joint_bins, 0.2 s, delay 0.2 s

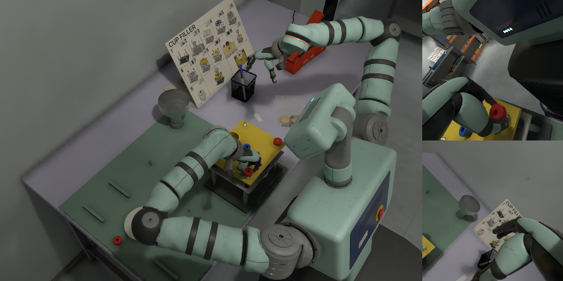R joints 150 93 -105 123 -111 89 -147, 475 -239 1096, 0 0 -100, 100 0 0, 81, tips 13 -10 103, 18 89 104, 3 90 105. L joints 101 57 -65 126 140 -72 -12, 334 17 958, 0 1 -100, 50 87 1, 14, tips 13 -21 104, 12 -58 105, 6 -37 57. Torso joints 151. Base. Camera -29 643 1993, 40 -49 -78, -78 -62 -1

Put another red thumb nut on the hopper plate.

128 128 128 128 128 128 128 255 128 128 128 128 128 128 128 128 128 125 129 129 129 126 130 126 0 128 128 128 128 128 128 128 128 128 128 128 128 128
